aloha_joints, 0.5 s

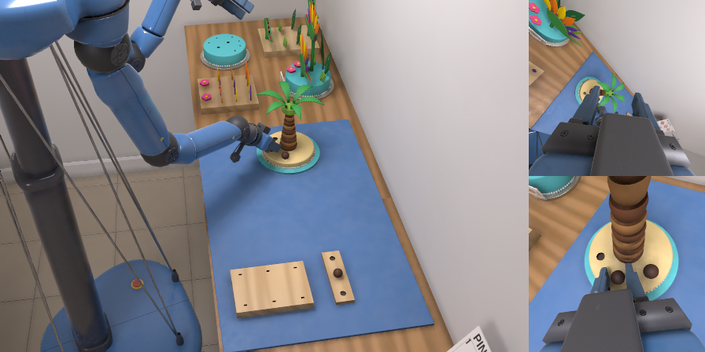R joints -27 11 63 -5 -31 7, 584 27 878, 64 27 -72, 39 -92 0, 31. L joints 15 16 127 37 -99 28, 574 213 1268, 67 -44 -60, 10 -75 65, 60. Torso joints 842. Base. Camera -83 -1389 2193, 30 67 -68, 91 -41 0
[0.267, 0.287, 2.218, 0.651, -1.736, 0.488, 0.64, -0.467, 0.197, 1.107, -0.093, -0.535, 0.129, 0.33, 0.842, 0.000, 0.000, 0.000]

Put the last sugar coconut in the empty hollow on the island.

[0.266, 0.287, 2.217, 0.650, -1.736, 0.489, 0.64, -0.411, 0.071, 1.374, -0.029, -0.704, 0.079, 0.40, 0.842, 0.000, 0.000, 0.000]
